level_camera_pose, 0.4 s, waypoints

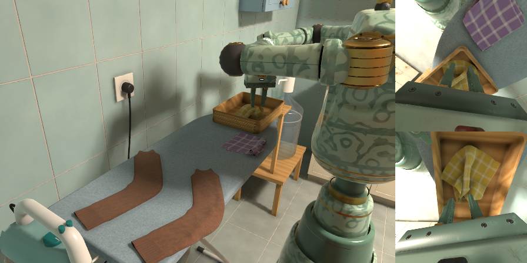R 277 409 1233, -4 100 -3, -95 -3 30, 32. L 247 414 1105, 4 100 5, -100 4 -5, 30. Base. Camera 1416, 1 44 90, 100 -3 0
R569602558496600497405497530032 L562603526504600505400504495030 B500500500

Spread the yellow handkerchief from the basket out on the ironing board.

R552603562498600499402498479032 L568604537502600504421504439030
